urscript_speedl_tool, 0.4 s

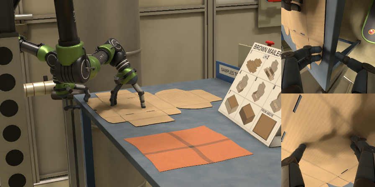R -72 519 1878, 0 100 0, -91 0 42, 119, tips 0 -69 145, 12 68 146, -12 67 146. L -269 541 1969, 62 75 23, -70 67 -26, 29, tips 0 24 130, 12 -22 130, -12 -23 131. Base. Camera 536, -1 25 97, 100 4 0

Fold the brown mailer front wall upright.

speedl(in_tool([0.000, 0.012, -0.001, 0.00, 0.00, 0.00]), a=5) # right
rq_move(14) # right
set_thumb([0.000, 0.000, 0.000]) # right
set_index([0.000, 0.000, 0.000]) # right
set_middle([0.000, 0.000, 0.002]) # right
speedl(in_tool([0.000, 0.000, 0.000, 0.00, 0.00, 0.00]), a=5) # left
rq_move(197) # left
set_thumb([0.000, 0.000, 0.000]) # left
set_index([0.000, 0.000, 0.000]) # left
set_middle([0.000, 0.000, 0.000]) # left
set_base([0.000, 0.000, 0.000])
